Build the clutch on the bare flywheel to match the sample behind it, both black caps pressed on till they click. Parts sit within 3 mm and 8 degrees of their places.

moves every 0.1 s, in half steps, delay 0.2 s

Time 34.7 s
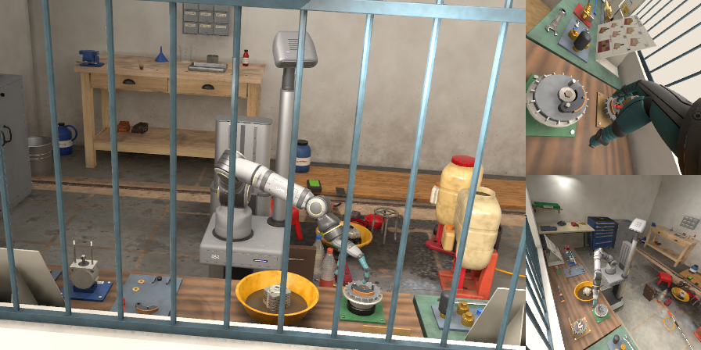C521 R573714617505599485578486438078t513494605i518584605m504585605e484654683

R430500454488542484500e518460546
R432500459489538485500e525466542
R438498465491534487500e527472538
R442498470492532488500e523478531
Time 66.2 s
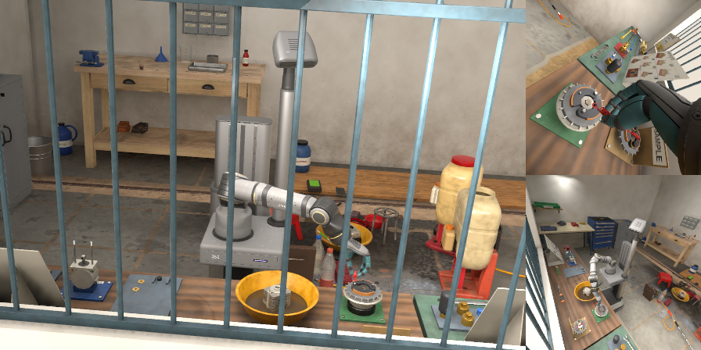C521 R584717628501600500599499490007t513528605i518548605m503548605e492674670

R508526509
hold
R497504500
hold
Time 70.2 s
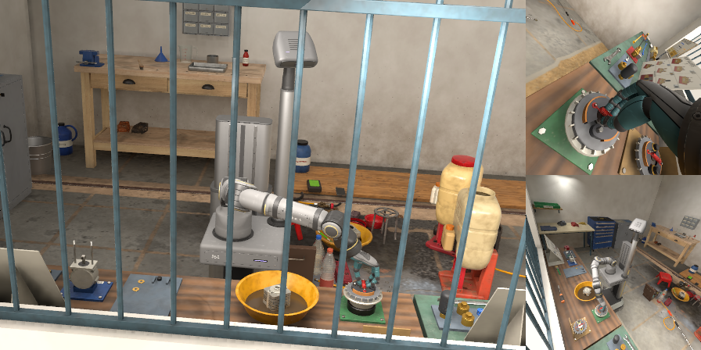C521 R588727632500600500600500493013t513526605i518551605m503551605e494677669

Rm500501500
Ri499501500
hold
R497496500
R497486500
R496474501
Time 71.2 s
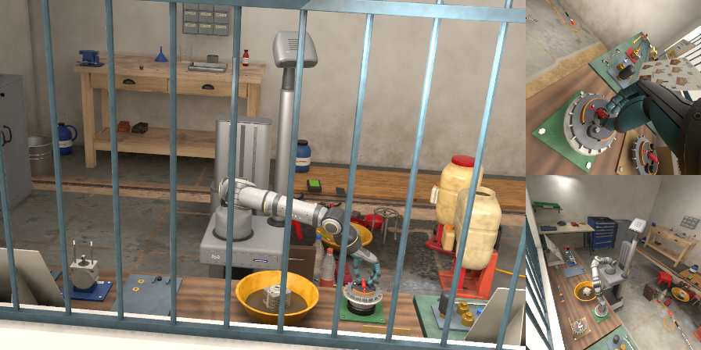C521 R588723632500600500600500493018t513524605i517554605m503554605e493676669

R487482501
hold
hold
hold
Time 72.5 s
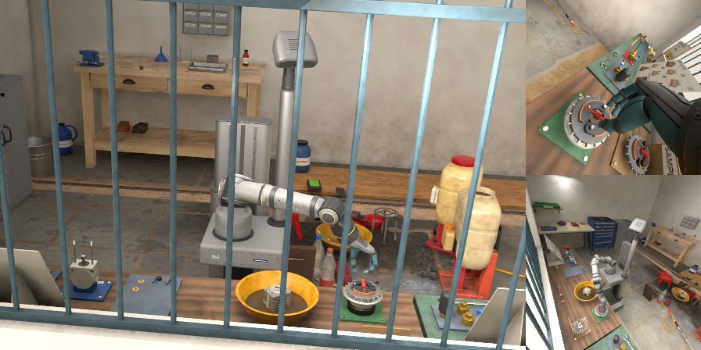C521 R585717632500600500600500493027t512516606i517565607m504545598e491673670

Rm500499492
Rm500500496
Rm500501497
hold
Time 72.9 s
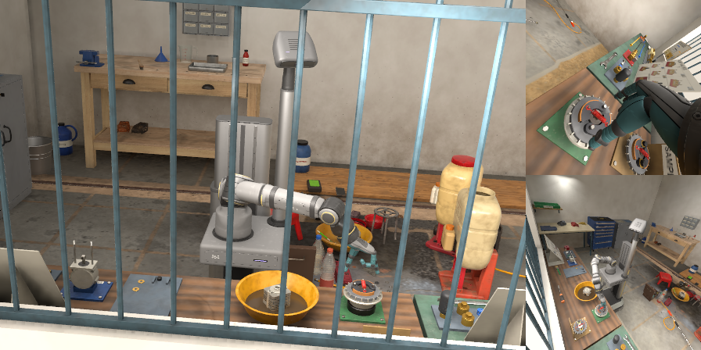C521 R585717632500600500600500493058t513490604i513587605m505535565e491673670

hold
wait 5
R490490498t500505501i499499500
R477482496499500499500t500509500i499494500
R448478491496504496500t500512496i499488493
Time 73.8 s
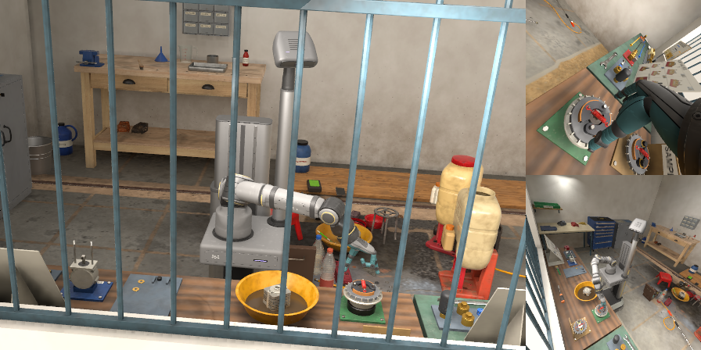C521 R585717632500600500600500493058t513491604i513586605m505536563e491673670

R418482486492508494500t500513489i500489490e415484511
R390488482486514488500t500511488i501490487
R373494484479520484500t500510491i501491492
R363498488477522484500t501511495i501490496
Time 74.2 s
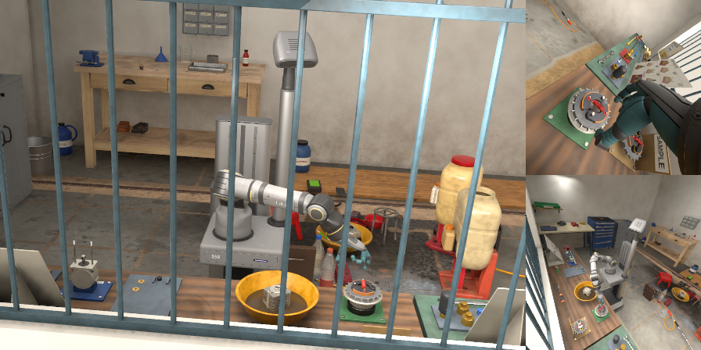C521 R576714630502600497599497490036t513506597i513573597m505536563e483670671

R360500493477524484500t501509498i501492499
R360500496479524487500t500503499i500497499m500500499e382484588
R361502498479524489500t500499500i500498500m500500499e393492594
R361502501479524492500t500501500m501500500
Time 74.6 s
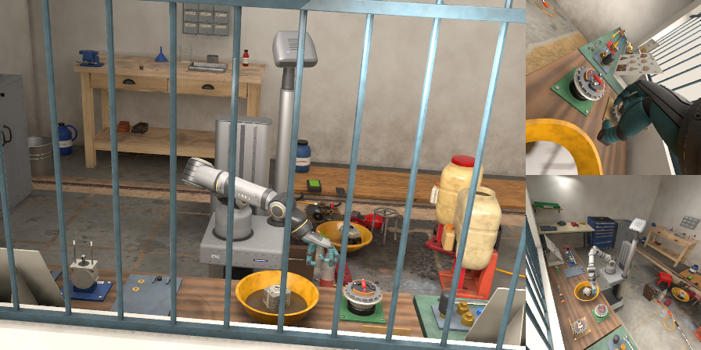C521 R553713627512598481596484478019t514517591i514561592m505536563e459666681

R364500504480524494500m500500501
R362500508485526495500t500500499i500498500
R364500509487526498500t500502499i501495499m500500499
R364502512491526503500t500501500i500499500m500500499
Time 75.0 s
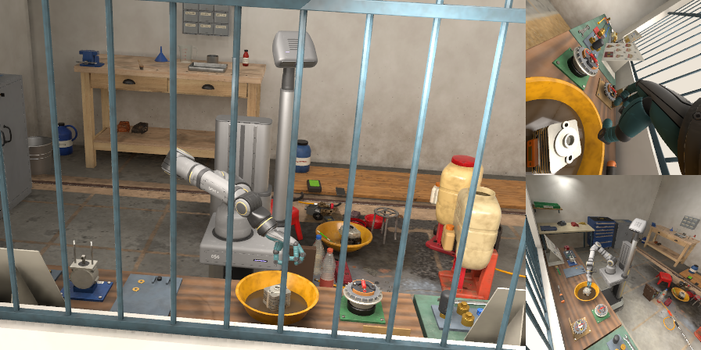C521 R526713627513593466590475465018t514518590i514560592m505536563e439664703

R366500515493524504500i500501500m500501500
R365500519497524506500m500500501
R366500521500524506500e471534595
R367500525504524507500e480534590
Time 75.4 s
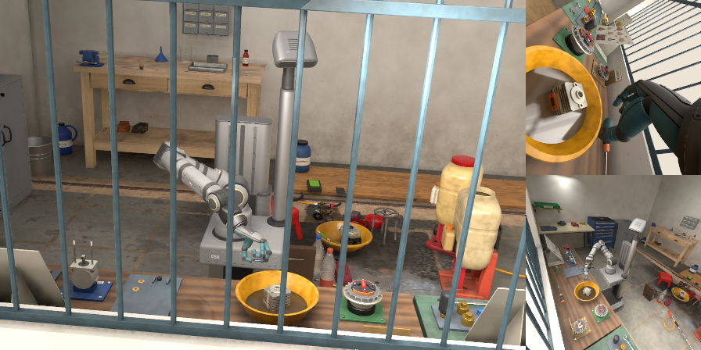C521 R501714630506591459584473453017t514519590i514559591m505537562e431667722

R367500525507526507500e488532584
R369500529511524506500e496526578
R369500532514524506500e500524568
R369500535517524503500
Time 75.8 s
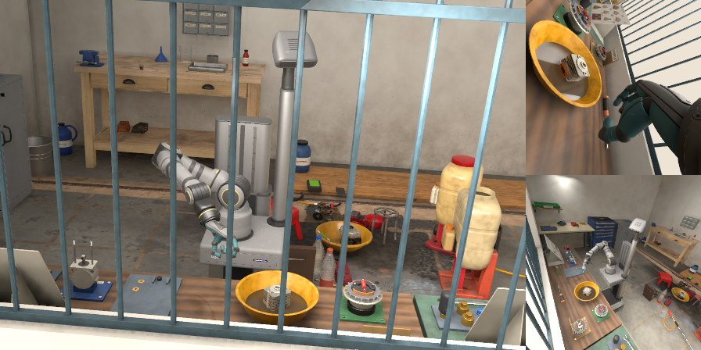C521 R478714634497592462577478440017t514519590i514559591m505537563e428673738

R369500535518524502500
R370502536521524499500
R370508539523524498500
R373520542523522495500
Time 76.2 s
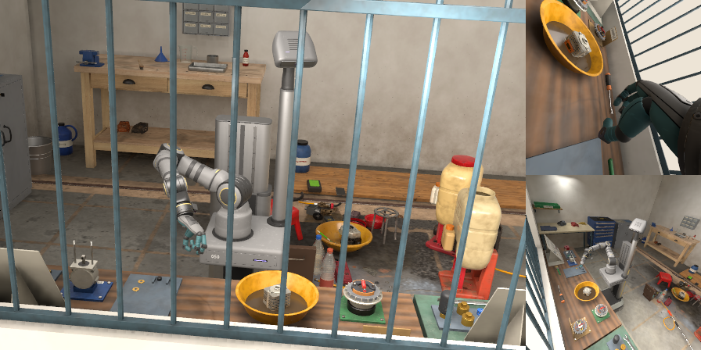C521 R455714641491596472568485428017t514519590i514559591m505537563e428677748

R378534542524522494500
R387552543524522491500
R394570539524522488500e493526504
R410588535520520487500
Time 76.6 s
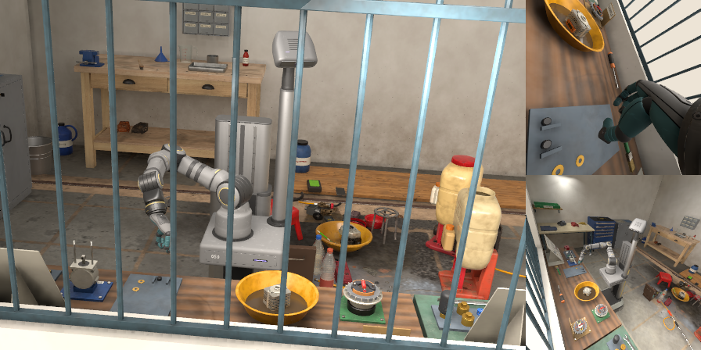C521 R433719649492599487557494418017t514519590i514559591m505537563e429679752

R427600527517518486500
R453596519513514491500
R474584510509508495500
R490560504
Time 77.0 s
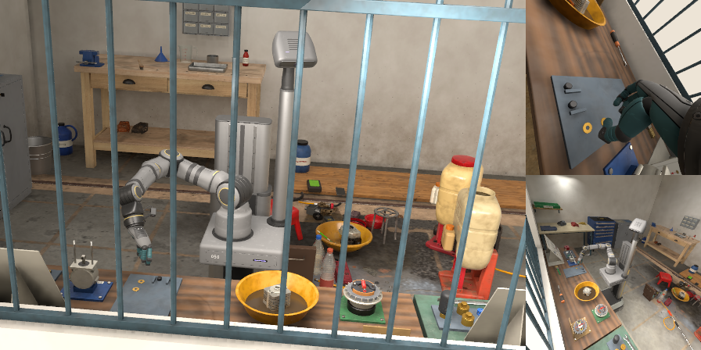C521 R419736654500600498547498412017t514519590i514559591m505537563e427685752

R497536500
hold
R501506499
hold
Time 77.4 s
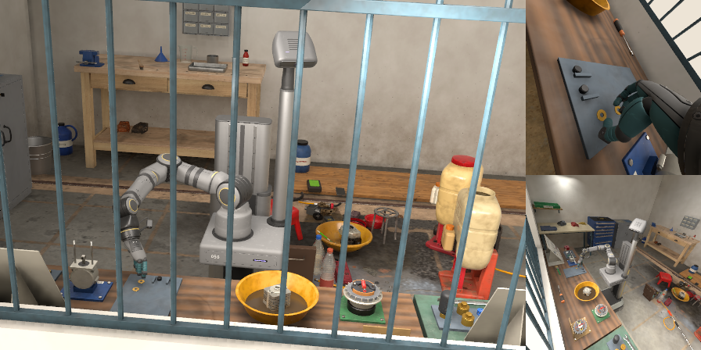C521 R418744655500600500546500411017t514519590i514559591m505537563e426688751

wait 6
R500500497
hold
hold
R501500499
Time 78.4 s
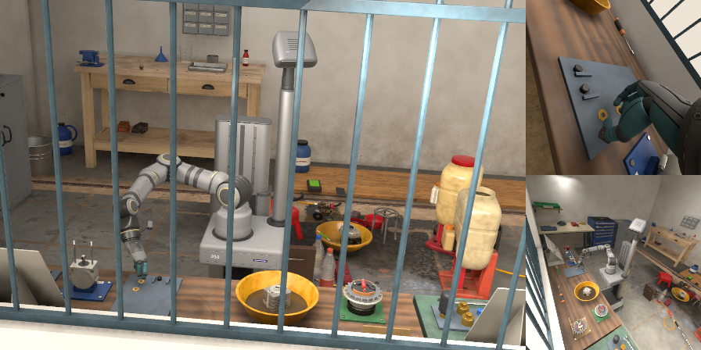C521 R418744655500600500546500411017t514519590i514559591m505537563e426688751

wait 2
R501508499
R503514497
R503522497
R503524497e497514500
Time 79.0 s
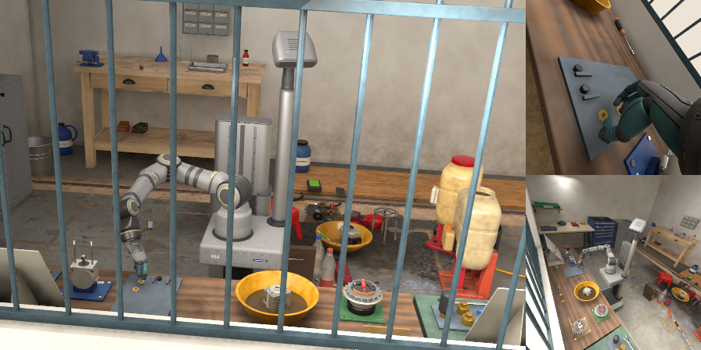C521 R418745655500600500546500411017t514519590i514559591m505537563e426688751

R501522499e497516500
R500518497
R500512497
hold
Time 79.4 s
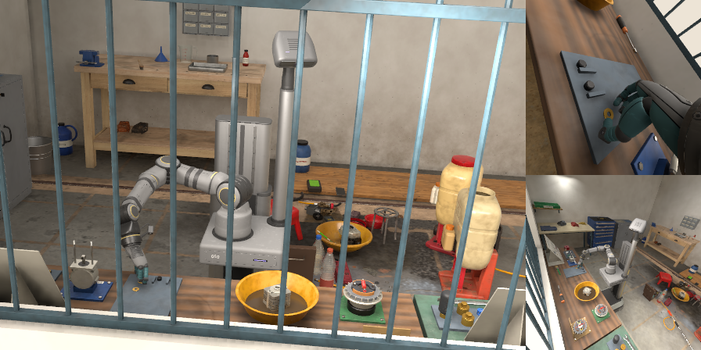C521 R419749655500600500546500411017t514519590i514559591m505537563e425690751

R500502500
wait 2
Rt501505500i500496501
hold
Ri501495500
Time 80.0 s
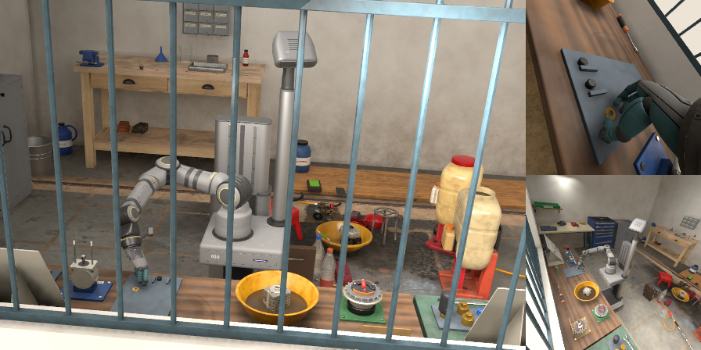C521 R419750655500600500546500411015t514520590i514559591m505537563e425691751

Ri500495500
Rt500501500i500495500
Rt500502500i500496500
Rt500498500i500499500
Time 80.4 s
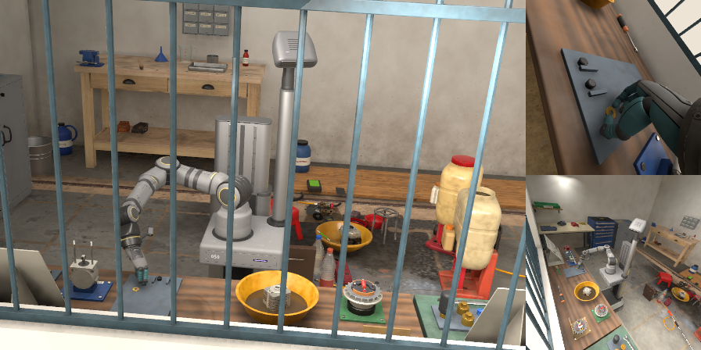C521 R419750655500600500546500411008t514524590i515553591m505536563e425691751

Rt500501499i500498499m500500498
Rt500502499i500497499m500500497
Rt500504499
Ri500496499m500500497
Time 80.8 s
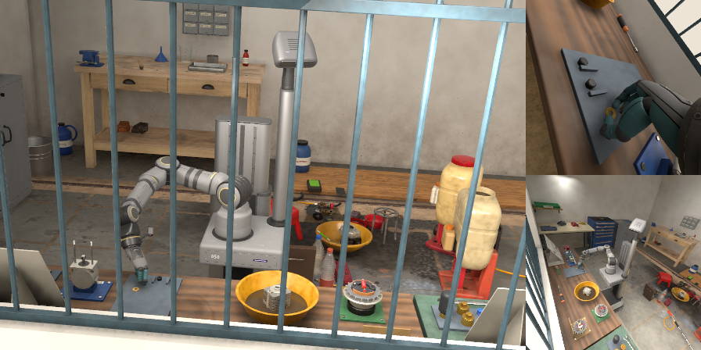C521 R419750655500600500546500411009t514523590i515553591m505537561e425691751

Ri501496499
Rm500500497
hold
hold
R501492499m500500498
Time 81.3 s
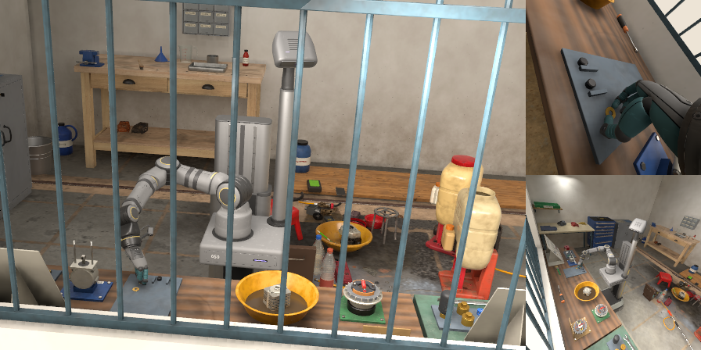C521 R419750655500600500546500411008t514524591i515553592m505537557e425691751

R501482499
R503462497
R506446495
R515426489500502500500
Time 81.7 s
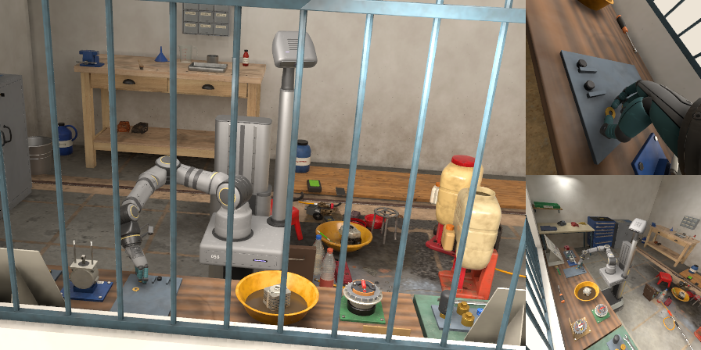C521 R419747655500600500546500411008t514524591i515552592m505537555e426689751

R526414481
R545408472500504500500e508456488
R559410464500504500500
R574420456500506500500
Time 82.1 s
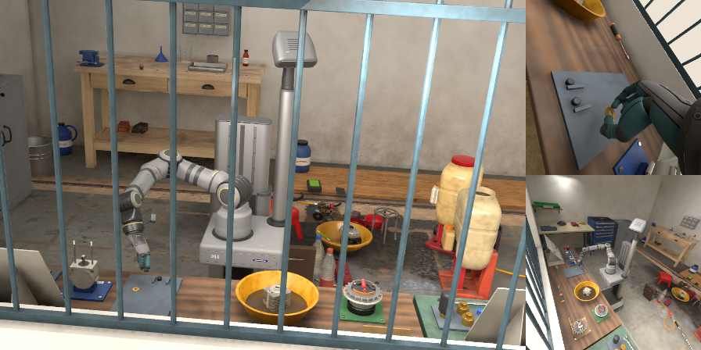C521 R422735653500600500545500411008t514524591i515552592m505537555e427684750

R581430452
R591442448501504499500
R597450448501504499500
R601462447499506499500
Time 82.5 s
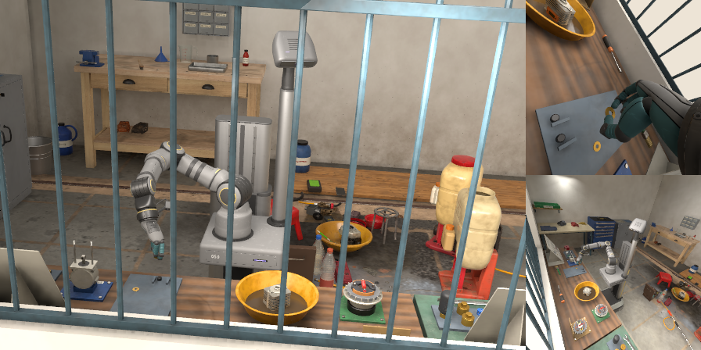C521 R437720644500600500542500409008t514524591i515552592m505537555e429672744

R602472449e517456451
R607484450499504499500e519458447
R608492452500504500500e525456441
R609498453500506500500
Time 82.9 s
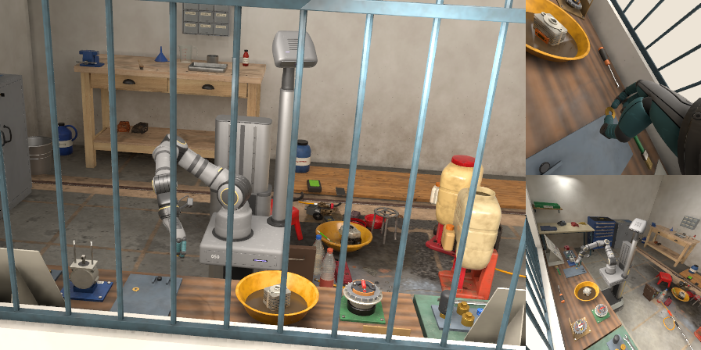C521 R455714635500600500539500408008t514524591i515552592m505537555e432664736

R611500455
R611500457499506499500
R613500460
R613498463499506499500
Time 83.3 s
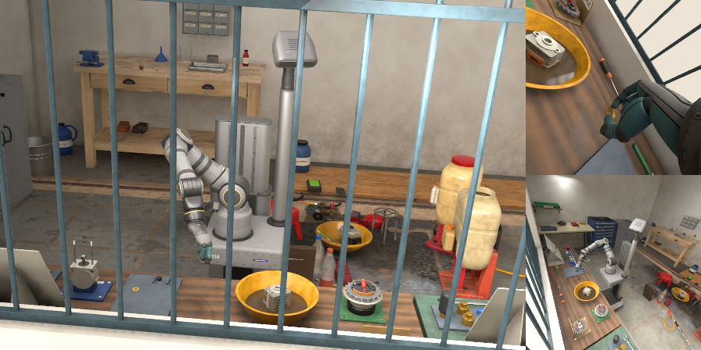C521 R474714627500600501536501407008t514524591i515552592m505537555e439655724

R613498466
R609498470500506500500e567466446
R604498474e566472450
R598500480497506500500e564478457
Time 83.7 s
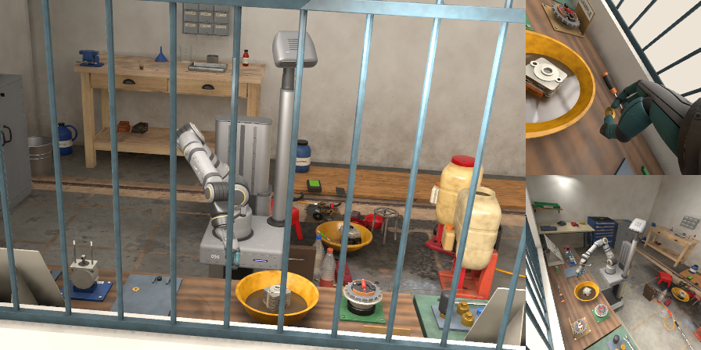C521 R492714622500600501534500406008t514524591i515552592m505537555e448649716

R593498482e561482463
R587500485499504499500
R584498488500504500500
R582500489500504500500t501503498i500496498m500501499
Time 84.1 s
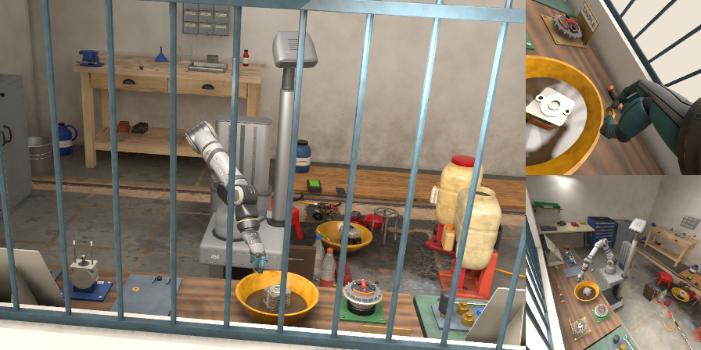C521 R511714618500600500531500405008t514524591i515552592m505537555e462644706

R581498493500504500500
R581498493499504499500
R581498496499504499500
R585498497499504499500e542508466
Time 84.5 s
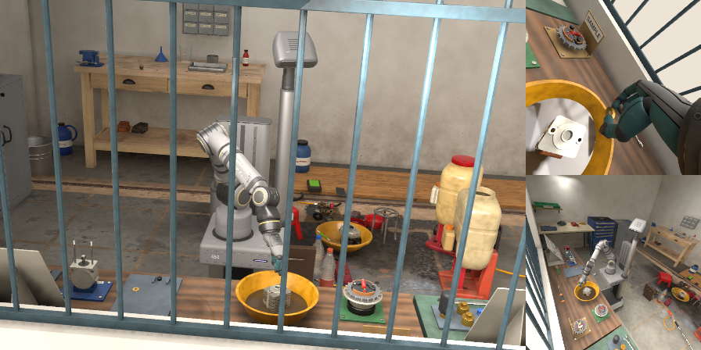C521 R526714617500600501528501404009t515524591i515552592m505538554e471643701

R586500502500504500500e541512465
R590500503500504500500e545514463
R592500505500504500500e549516465
R596498509500506500500e554518467
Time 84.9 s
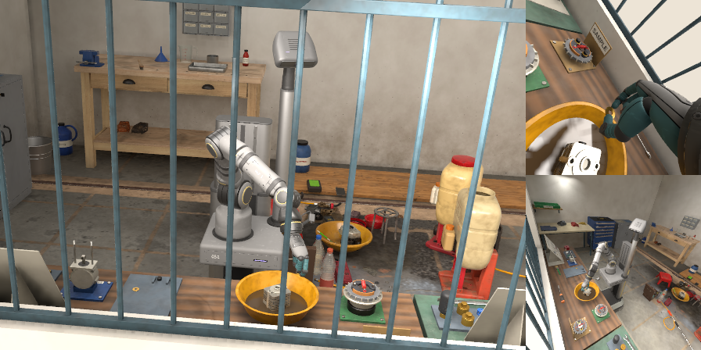C521 R542714617500600501526501403009t515524591i515553592m505538554e479645695

R599498512e556522467
R603498516497506500500e562524470
R605500519499506499500
R607500524499506499500
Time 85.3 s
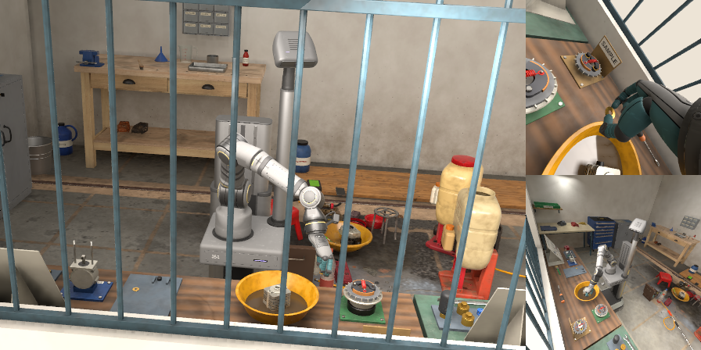C521 R557714618500600501523501403009t515524591i515553592m505538554e486648690

R608500528500506500500
R608506534
R605516536499506499500
R593532536499504499500
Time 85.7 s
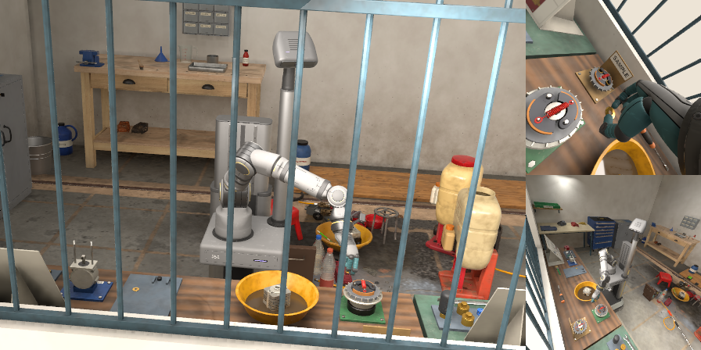C521 R576714623500600501519501402009t516524591i515553592m505538554e498653686

R577546533499504499500
R552552523
R529550514e527528491
R511538506
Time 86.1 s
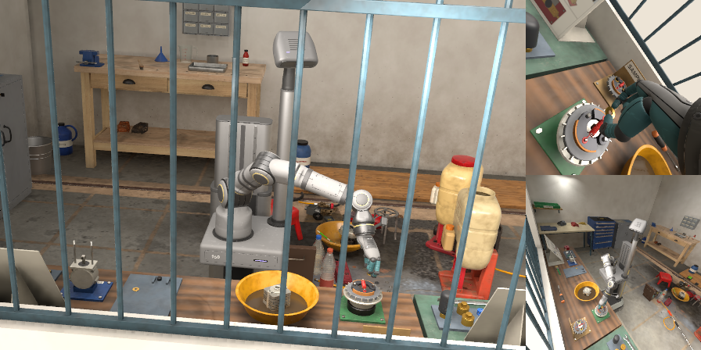C521 R592720629500600500517500401009t516524591i515553592m505538554e512660684

R503526503
hold
hold
hold
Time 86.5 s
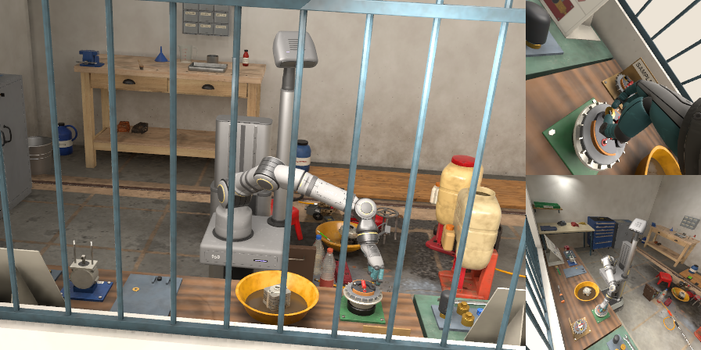C521 R595727630500600500516500401009t516524591i515553592m505538554e516664683

hold
hold
hold
Rt499503499
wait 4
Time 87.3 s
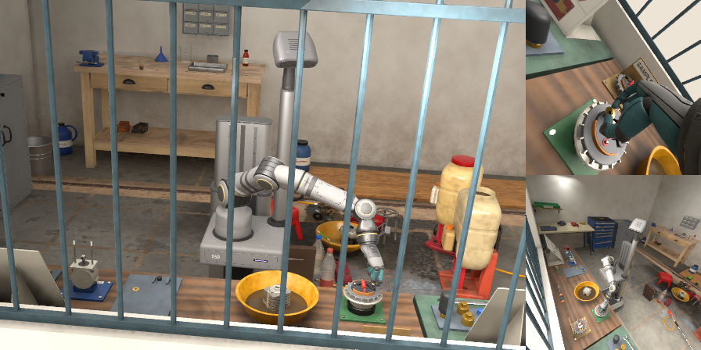C521 R595727630500600500517500401009t515524591i515552592m505538554e516664683

R497498500
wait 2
R497500500
R497504500
R497508500
R499510501
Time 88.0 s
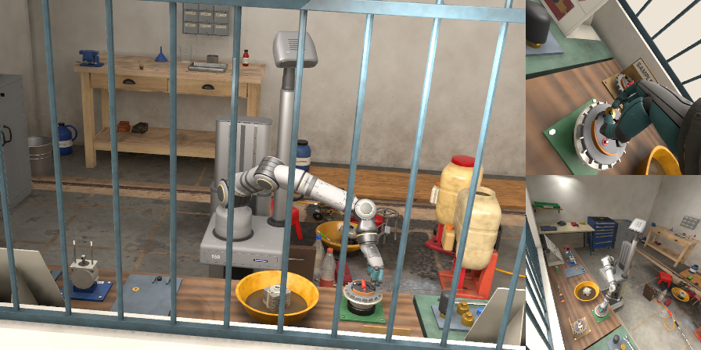C521 R595727630500600500517500401009t515524591i515552592m505538554e515663683

hold
hold
R497500500
R496500498
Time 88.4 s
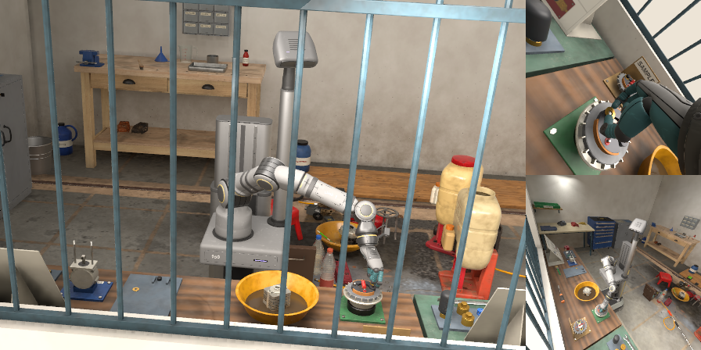C521 R595728631500600500517500401009t515524591i515552592m505538554e516664683

hold
R496500498
hold
R497500500
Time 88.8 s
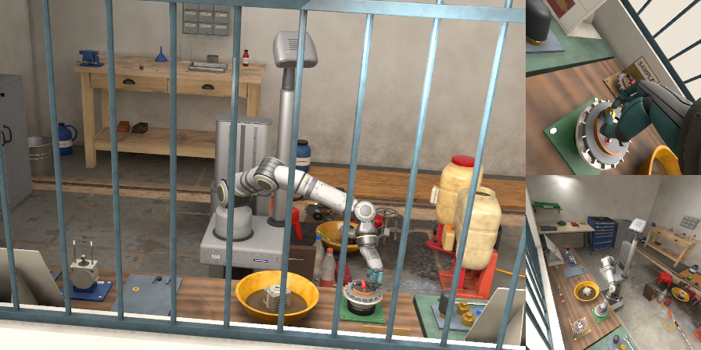C521 R595729630500600500517500401009t515524591i515552592m505538554e515664683

R497502500
R499504501
R499506501
R499508501
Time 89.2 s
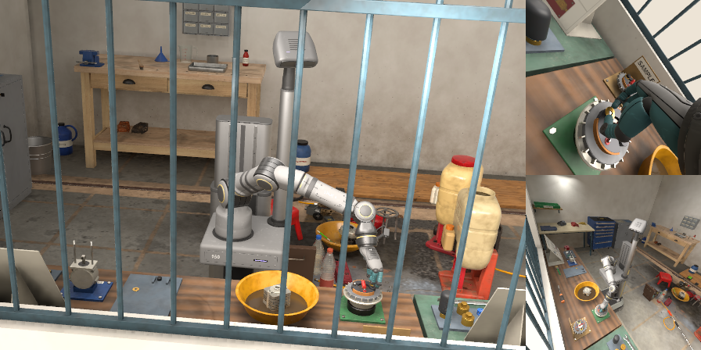C521 R595729630500600500517500401009t515524591i515552592m505538554e515664683

hold
R497504500
hold
hold
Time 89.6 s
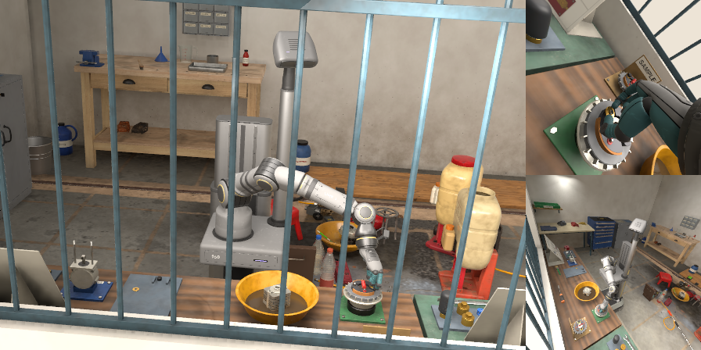C521 R595730630500600500517500401008t515524591i515552592m505538554e516664683

hold
Rt500502499
Rt500501500i500499500
Rt500499500i500501500
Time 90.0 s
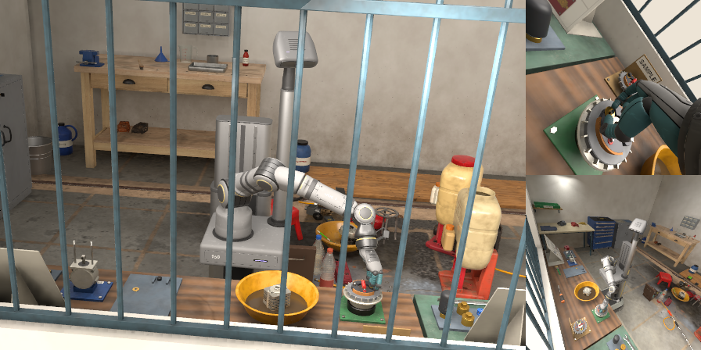C521 R594731630500600500517500401008t515524591i515552592m505538554e516664683

Rt500498500i500502500
R500498500t500497500i500503500
Rt499494501i499507500m500499503
Rt499497500m500500505
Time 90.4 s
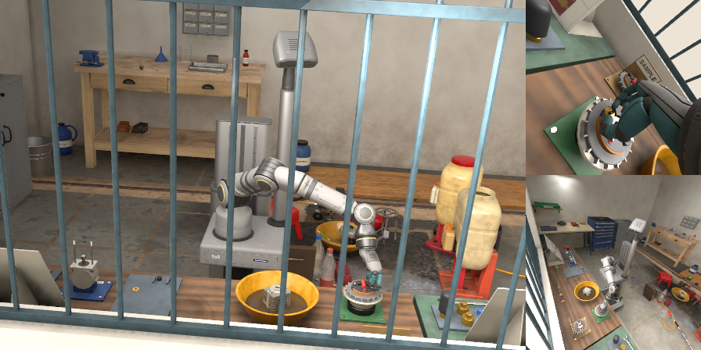C521 R594731630500600500517500401010t515523591i515554592m505538554e516664683

Rm500499506
R497498500i500501500m500500505
hold
R497496500
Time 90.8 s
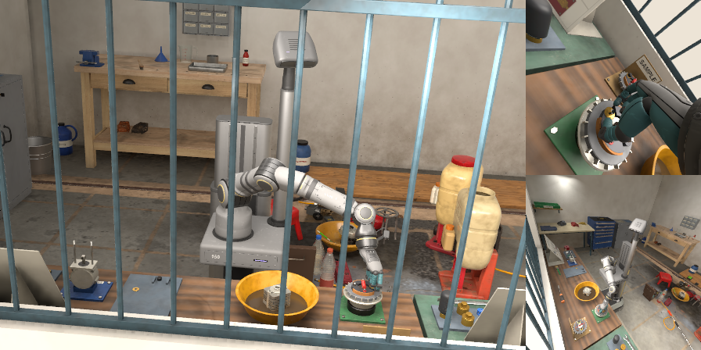C521 R595731630500600500517500401016t514519591i514560592m505536560e516664683

R497488500m500500501
R497476500
R492456497
R480440494499504499500
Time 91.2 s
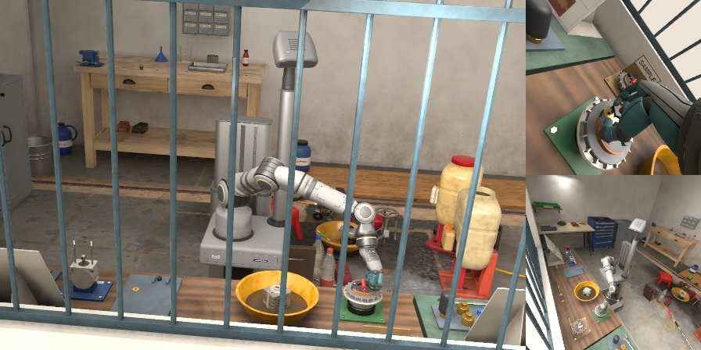C521 R594729631500600500517500401016t514519591i514560592m505537562e515664683

R450430487493512493500
R419430480489520488500e434438523
R391446473484526485500e421430535
R375466471481532482500e423432547
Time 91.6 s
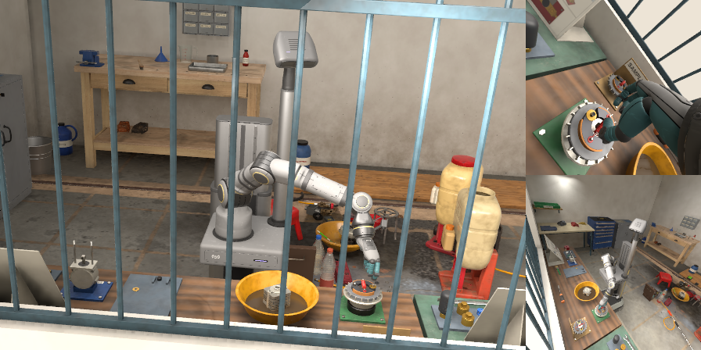C521 R590719629503600498512497401016t514519591i514560592m505537562e512659685

R367486474481534482500e433438560
R362496478481536482500e445444565
R362500481481536485500e456452568
R363500485482536487500
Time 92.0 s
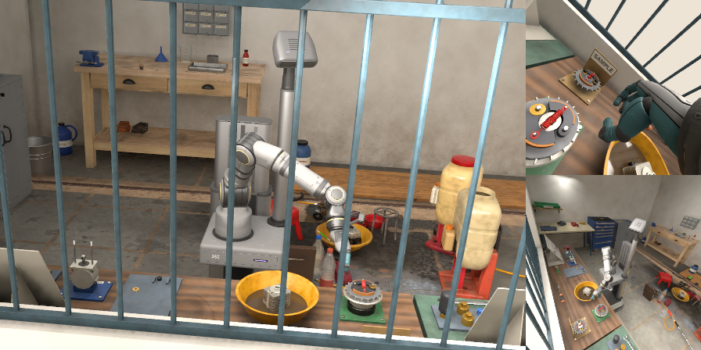C521 R565714623513598483490484402016t514519591i514560592m505537562e496645695

R362500489485536490500
R362500492486534491500
R361500495488536492500
R364500498487536495500
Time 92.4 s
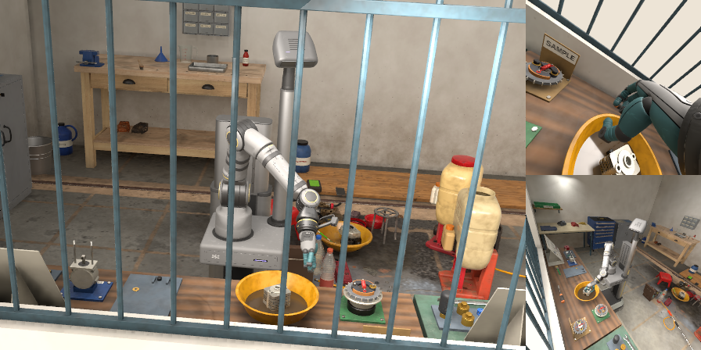C521 R541714620516594470468476408016t514519591i514560592m505537562e491638707

R365500502492536497500
R365500505493534498500
R364500506496534498500
R364500509499534501500
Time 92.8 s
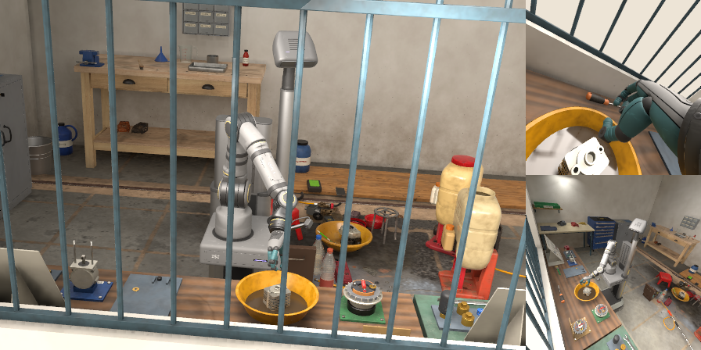C521 R517714620511591461448472419016t514519591i514560592m505537562e490635717

R365500513501534501500
R366500518504534502500
R366500521507534502500
R368500522510534502500
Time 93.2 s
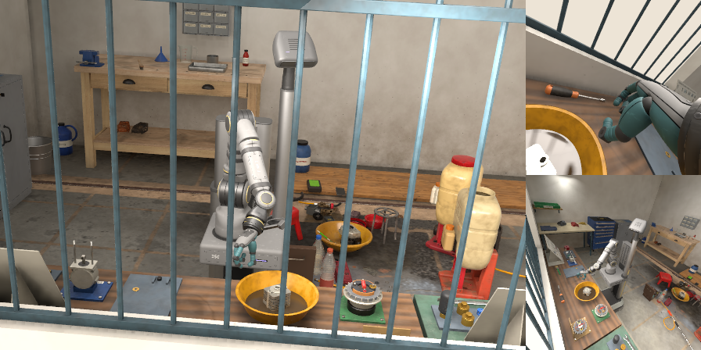C521 R493714622503591459433472431016t514519591i514560592m505537562e490634723

R367498525511534500500
R367498528514534501500
R369498529516534499500
R369500532517532498500
